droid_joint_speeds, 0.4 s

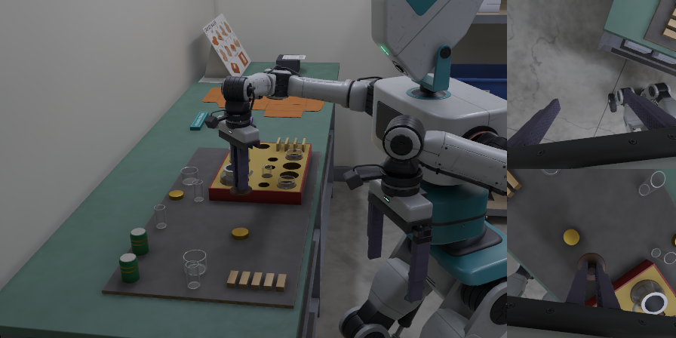R joints 94 44 -79 97 -86 103 40, 476 -214 124, 1 1 -100, 25 -97 0, 16. L joints 139 73 -117 112 -70 104 -142, 366 369 189, 0 0 -100, 0 -100 0, 128. Torso joints 269. Base. Camera 863 1138 802, -27 -87 -41, -95 31 -3

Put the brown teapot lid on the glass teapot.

[0.06, 0.53, 0.11, 0.06, 0.05, 0.17, -0.45, 0.92, 0.00, 0.00, 0.00, 0.00, 0.00, 0.00, 0.00, 0.00, 0.000, 0.000, 0.000, 0.000]
